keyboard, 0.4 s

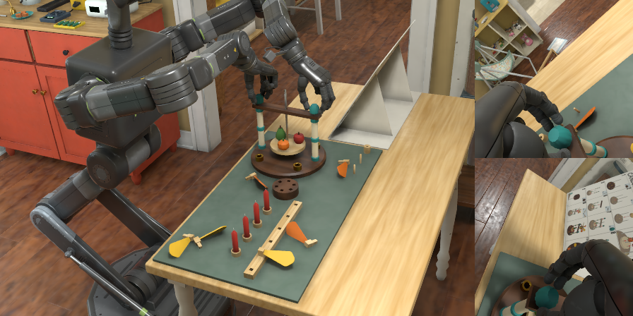R 3 754 1586, 0 100 0, 67 0 74, 29, tips 15 24 125, 24 67 126, 7 69 125, -10 40 66, -22 39 60. L 152 755 1496, 0 100 0, -85 0 53, 29, tips 15 -25 124, 23 -70 125, 6 -69 125, -10 -40 66, -22 -39 60. Base. Camera 955, -4 52 86, 100 8 0

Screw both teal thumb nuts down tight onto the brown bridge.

R> f2 s1 e1 x8 thumb 0 -3 0 index 0 -8 -1 middle 0 -7 0 L> a1 f1 e1 x12 thumb 0 -5 0 index 0 6 0 middle 0 7 0
